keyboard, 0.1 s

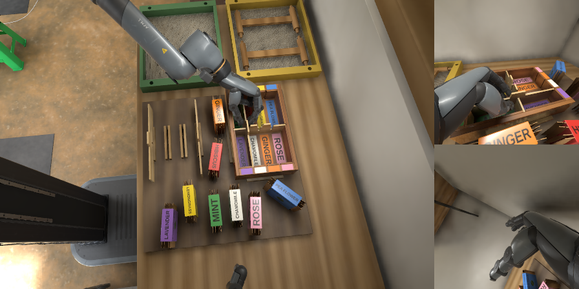R 68 386 -82, 68 -1 74, 71 26 -65, 96, tips 17 -13 122, 29 106 124, 6 107 125, -18 107 121. L 78 661 310, 8 78 -62, -99 -1 -14, 11, tips 17 -33 123, 25 -60 125, 6 -61 124, -13 -42 57. Camera 722, 0 94 34, 100 0 0

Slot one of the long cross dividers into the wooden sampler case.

L> z6 ring 0 0 2
